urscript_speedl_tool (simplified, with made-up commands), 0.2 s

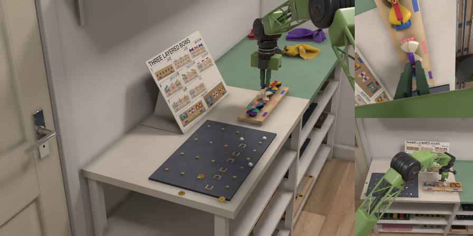R 323 819 1879, 0 100 0, 87 0 -48, 10. Base. Camera 910, -1 45 89, 100 3 0

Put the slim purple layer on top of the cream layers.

speedl(in_tool([0.063, 0.010, 0.026, 0.00, -0.02, -0.06]), a=5)
rq_move(255)
set_base([0.000, 0.000, 0.00])
